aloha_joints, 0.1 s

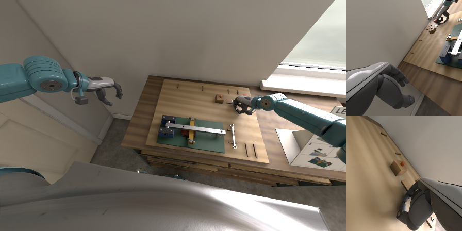R joints 67 44 -88 65 77 -27 2, 597 -301 8, 0 0 -100, 92 38 0, 0, tips 18 35 106, 19 56 108, 6 45 64. L joints 100 88 -105 131 63 -48 33, 411 321 199, 0 0 -100, -94 34 0, 33, tips 15 -23 124, 23 -70 126, 7 -71 126. Torso joints 326. Base. Camera 129 12 588, 53 9 -84, 17 -99 0
[1.745, 1.530, -1.836, 2.290, 1.099, -0.842, 0.575, 0.35, 0.015, -0.023, 0.124, 0.023, -0.070, 0.126, 0.007, -0.071, 0.126, 1.171, 0.760, -1.543, 1.126, 1.346, -0.478, 0.030, 0.00, 0.018, 0.035, 0.106, 0.019, 0.056, 0.108, 0.006, 0.045, 0.064, 0.326, 0.000, 0.000, 0.000]

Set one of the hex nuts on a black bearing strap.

[1.745, 1.530, -1.836, 2.290, 1.099, -0.842, 0.575, 0.35, 0.015, -0.022, 0.124, 0.023, -0.070, 0.126, 0.007, -0.071, 0.126, 1.172, 0.762, -1.543, 1.130, 1.341, -0.481, 0.036, 0.00, 0.018, 0.042, 0.103, 0.020, 0.050, 0.105, 0.006, 0.045, 0.064, 0.326, 0.000, 0.000, 0.000]
